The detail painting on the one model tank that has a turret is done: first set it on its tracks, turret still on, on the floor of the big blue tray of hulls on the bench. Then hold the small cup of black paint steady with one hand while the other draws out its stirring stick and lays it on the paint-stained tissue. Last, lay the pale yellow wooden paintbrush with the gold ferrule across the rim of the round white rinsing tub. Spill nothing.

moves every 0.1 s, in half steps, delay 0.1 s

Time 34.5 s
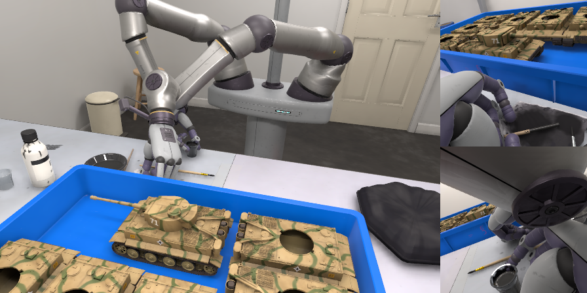C529 R486600424559554440435488425009t516527636i524571638m506532585r489529575 L464606387468592475443503582000t518465613i525433615m505464598r489469587

L500498500
L500492500
Rt500502500i500498500 L502480501
Rt500501500i500501500 L504466501500502500500
Rt500499500 L513452500500504500500
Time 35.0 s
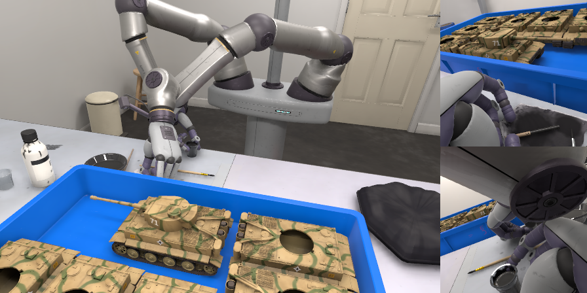C529 R486600424559554440435488425009t516527636i524571638m505532585r489529575 L464604387468592475443503582000t518465613i525433615m506464598r489469588

Rt500498500i500501500 L523436501500506500500
Rt500497500i500502500 L531430503501508498500
Rt500497500i500503500 L536432501501510498500
Rt500491500i501510500m500501505r500500505 L533448501502508501500
Rt500493500i501510500m500502509r500501509 L524464502502504501500
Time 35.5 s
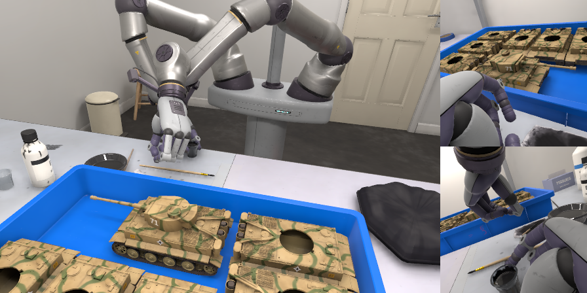C529 R486600424559554440435488425013t516524636i525574638m506532585r489529575 L470588388467592477449503586000t518465613i525433615m506464598r489469588

Rt501496500m500503510r500501509 L512480502501502498500
Rm500503507r500501507 L504492501501502498500
Rm500502504r500501504
Rm500501503r500501503
hold
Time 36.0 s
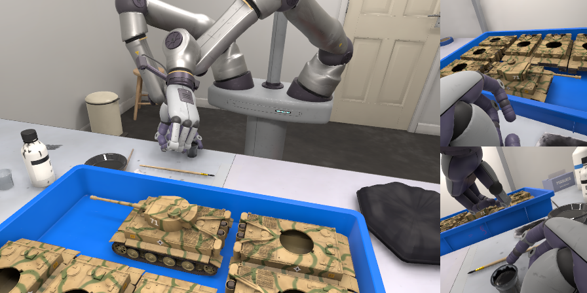C529 R486600424559554440435488425026t517517636i525584638m505536597r489530586 L473583388466592479451502587000t518465613i525433615m505464598r489469588

Rt500499501i500501501
Rt500494502i501507502
Rt500485502i502517502
Rt500477499i502524499
Rt500478497i502521497
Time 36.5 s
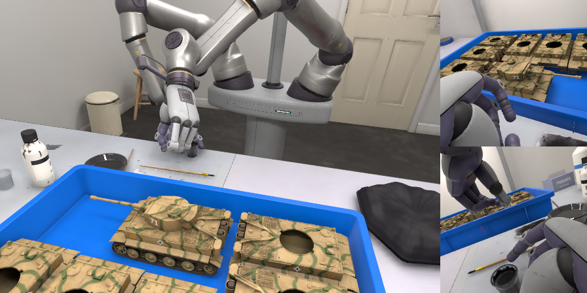C529 R486600424559554440435488425038t517510638i526593640m506536598r489531588 L473583388466592479451502587000t518465613i525433615m505464598r489469588

Rt500485497
hold
Ri500502500
hold
R499498502 L503498500
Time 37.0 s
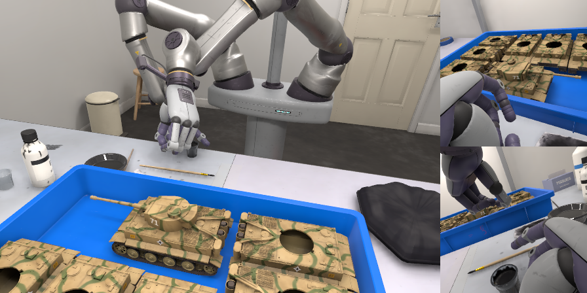C529 R486600424559554440435488425071t517488635i528614637m505536598r489531588 L473583388466592479451502587000t518465613i525433615m506464598r489469588

R497494503 L511496499500502500500
R495486506t500509502i500496501 L524494499500506500500
R489472509500498500500t500514502i499490501 L546488502500508500500
R485462511502496501500t500516501i499487500 L566482503500512500500
R484454510505492504500t500511500i499489500 L582478501500516500500
